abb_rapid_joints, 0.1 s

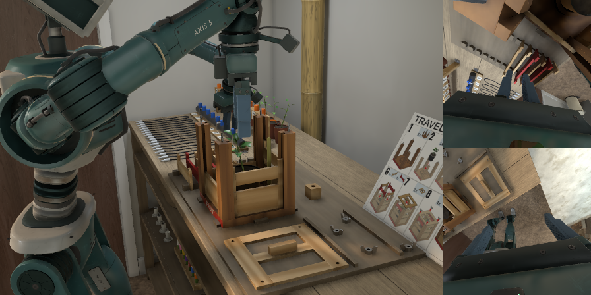R joints 125 56 -97 96 113 -110 43, 423 -299 395, -1 0 -100, 0 -100 0, 110. L joints 117 53 -122 107 96 -91 -6, 424 317 197, -9 26 -96, -81 -58 -8, 22. Torso joints 470. Base. Camera 375 -1131 638, 1 94 -33, 100 -3 -4
T_ROB_R: MoveAbsJ [125.4,55.9,-96.9,95.8,112.8,-110.4,42.7], vmax, fine, tool0;
T_ROB_R: g_MoveTo 110.0;
T_ROB_L: MoveAbsJ [116.6,53.4,-121.8,107.2,96.3,-91.0,-5.5], vmax, fine, tool0;
T_ROB_L: g_MoveTo 21.6;
Set_torso [469.6];
Set_base [0.0,0.0,0.0];

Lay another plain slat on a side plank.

T_ROB_L: MoveAbsJ [113.6,57.9,-123.7,107.8,91.2,-87.7,-16.0], vmax, fine, tool0;
Set_base [0.0,-0.1,0.0];
